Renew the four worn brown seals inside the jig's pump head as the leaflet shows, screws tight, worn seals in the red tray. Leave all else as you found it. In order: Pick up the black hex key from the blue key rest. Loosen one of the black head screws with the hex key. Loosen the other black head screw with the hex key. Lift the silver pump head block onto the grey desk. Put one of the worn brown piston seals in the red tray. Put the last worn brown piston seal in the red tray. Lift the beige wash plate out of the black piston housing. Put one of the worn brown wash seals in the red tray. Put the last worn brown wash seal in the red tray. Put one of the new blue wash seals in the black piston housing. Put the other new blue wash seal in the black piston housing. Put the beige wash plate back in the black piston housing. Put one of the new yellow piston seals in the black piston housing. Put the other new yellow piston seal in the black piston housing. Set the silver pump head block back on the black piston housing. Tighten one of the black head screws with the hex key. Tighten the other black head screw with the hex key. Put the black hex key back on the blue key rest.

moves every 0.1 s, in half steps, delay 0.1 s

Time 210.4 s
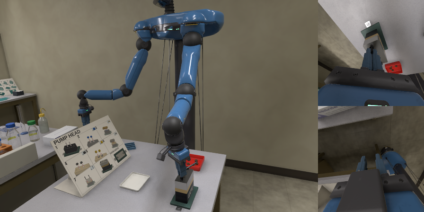C515 R351629626500600500538500593029e429568642 L515625445511599507450500586006e530554517

L504506502486502524500
hold
L500502500500500500500
hold
L500500500500508500500
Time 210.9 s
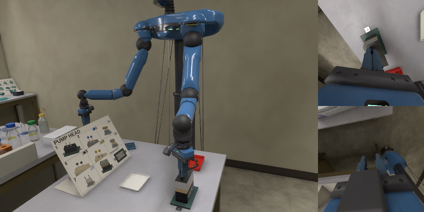C515 R351629627500600500538500592029e429568643 L515626445500600500450500587006e533559523

L502500496500548500500
L502500493500592500500
L501500492500612500500
L498500491500616500500
L497500492500616500500
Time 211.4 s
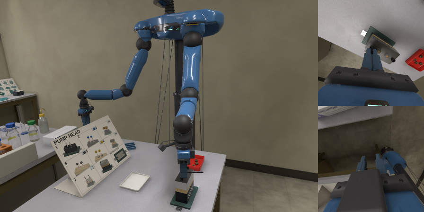C515 R351629627500600500538501592029e429568643 L516626443500600500528500596006e533557521

L495500494500616500500
L494500495500616500500
L494500495501614502500
L493500498501616502500
L492500499500616500500
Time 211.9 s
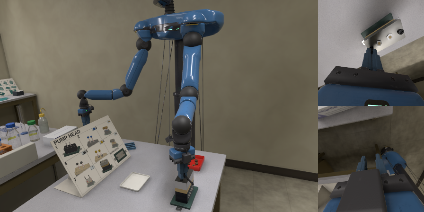C515 R351629627500600500538500592029e429568643 L514626442500600500598500519006e532556519

L491500502500614500500
L492500503500614500500
L494500505500616500500
L495500506500616500500
L496500508501616502500
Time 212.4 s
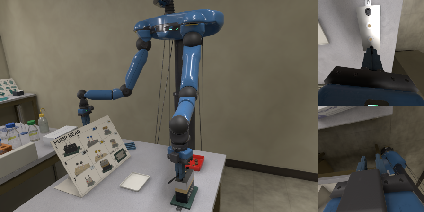C515 R351629627500600500538500592029e429568643 L512626443500600500562500421006e531556519

L496500508501616502500
L499500508500616500500
L500500510500616500500
L502500509500616500500
L505500509500616500500
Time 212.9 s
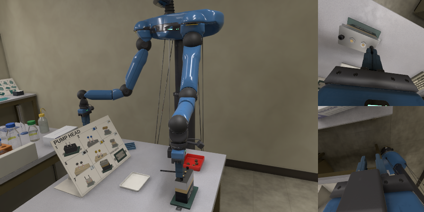C515 R351629627500600500538500592029e429568642 L511626445500600500457500410006e532558522

L506500508500616500500
L506500505500616500500
L508500504500616500500
L508498501500606500500
L506490501502566499500
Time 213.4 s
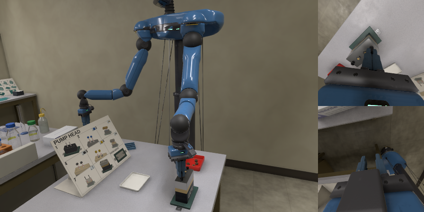C515 R351629627500600500538501592029e429568643 L513626446500600499400500495006e533559524

L503484500502516499500
L497486500500454500500
L493494501500408500500
L492498499500390500500
L494500495500386500500
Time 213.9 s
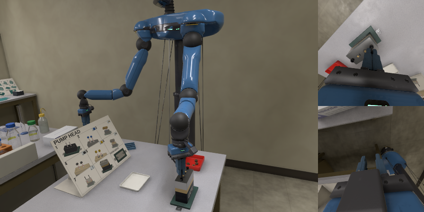C515 R351629627500600499538501592029e429568643 L512624446500600500414500450006e532559523

L494500492500384500500
L495500494500384500500
L497498492500384500500
L498498491500384500500
L501498492500384500500
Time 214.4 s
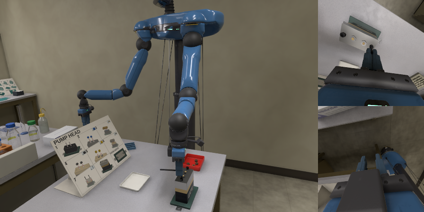C515 R351629627500600500538500592029e429568643 L511624444500600500506500400006e531557521

L502500493500386500500
L505500494500386500500
L508498494500384500500
L506498495500384500500
L508500497500384500500
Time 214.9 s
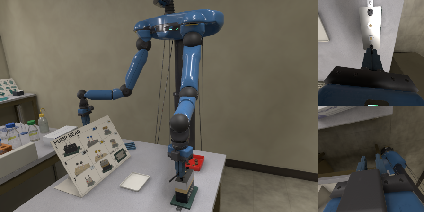C515 R351629627500600500538500592029e429568643 L513624442500600500592500460006e532556519

L510500500500384500500
L510498503500384500500
L508498504495384496500
L508498504489384493500
L505500506488384491500
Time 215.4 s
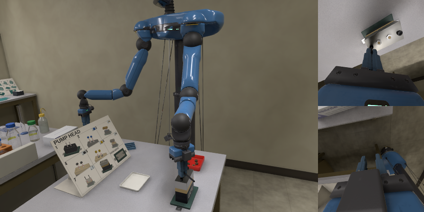C515 R351629627500600500538500592029e429568643 L515624442502600498584499555006e532557520

L503500508491386489500
L501498507495386486500
L499500506497384487500
L499502506500384487500
L499500506500392487500
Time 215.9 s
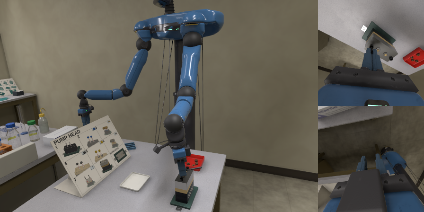C515 R351629627500600500538501592029e429568643 L515624444516599504478499598006e528553517

L498502504499432493500
L500506503498476504500
L502508503489496521500
L504508502480500533500
L504506502486502524500
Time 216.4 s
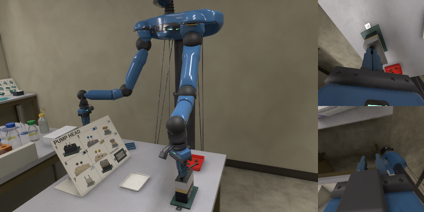C515 R351629627500600499538501593029e429568642 L515626445504600501450501586006e532558521

hold
hold
hold
L500500497500548500500
L502500493501598502500
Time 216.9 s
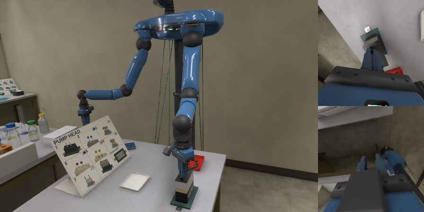C515 R351629627500600500538500593029e429568642 L515626445500600500464501593006e533559522

L501500492501614502500
L499500493500614500500
L497498492499616498500
L495498494500616500500
L494500495500614500500
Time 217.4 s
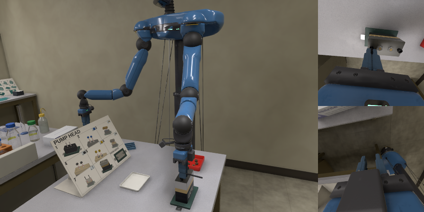C515 R351629627500600500538500592029e429568642 L515626443500600500566500575006e533557520

L492498496500616500500
L493498498500616500500
L492500499501616502500
L491500502500616500500
L492498503500616500500
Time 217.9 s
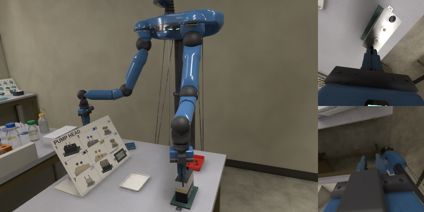C515 R351629627500600500538500592029e429568643 L513626442500600500597500475006e532555519

L494498505500616500500
L493500508500616500500
L496500508500616500500
L496500508501616502500
L499500508501616502500
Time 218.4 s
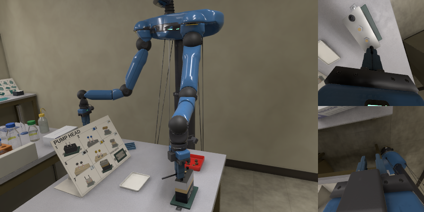C515 R351629627500600499538501592029e429568643 L511626443500600500522500402006e531557520

L500500510500616500500
L502500509500614500500
L505500509500616500500
L506500508500616500500
L508500507500616500500
